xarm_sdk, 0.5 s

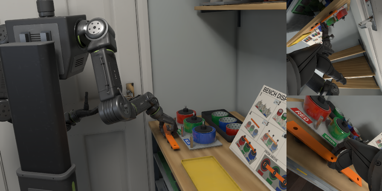R 282 -410 22, 0 1 -100, 44 -90 0, 23, tips 13 21 104, 20 58 105, 6 58 105, -9 34 52, -18 34 47. L 251 -72 204, 28 -39 88, -1 91 41, 81, tips 13 10 103, 18 -89 104, 3 -90 105, -11 -90 102, -24 -88 86. Base. Camera -1088 -735 607, 92 29 -27, 28 -96 -7
right.set_servo_cartesian([282.3, -409.5, 22.2, -179.7, -0.3, 26.4])
right.set_gripper_position(248)
right.move_thumb(12.8, 21.5, 104.2)
right.move_index(19.8, 57.6, 105.2)
right.move_middle(5.6, 57.5, 104.9)
right.move_ring(-8.6, 33.6, 52.1)
right.move_little(-17.5, 33.5, 46.8)
left.set_servo_cartesian([251.0, -71.8, 204.2, 25.2, 14.5, 7.4])
left.set_gripper_position(850)
left.move_thumb(12.6, 10.5, 103.3)
left.move_index(17.7, -89.1, 104.2)
left.move_middle(3.3, -89.6, 105.2)
left.move_ring(-10.5, -90.1, 102.1)
left.move_little(-23.6, -87.9, 85.7)
base.move(0.0, 0.0, 0.0)

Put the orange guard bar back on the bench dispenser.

right.set_servo_cartesian([283.4, -410.6, 48.0, -179.7, -0.3, 26.4])
right.set_gripper_position(92)
right.move_thumb(13.8, 34.9, 100.7)
right.move_index(18.8, 50.0, 103.9)
right.move_middle(5.4, 49.9, 102.8)
right.move_ring(-8.5, 34.5, 48.7)
right.move_little(-17.9, 33.5, 43.5)
left.set_servo_cartesian([250.8, -71.5, 204.2, 25.2, 14.6, 7.4])
left.move_thumb(12.6, 10.3, 103.3)
base.move(-0.1, 0.1, 0.0)
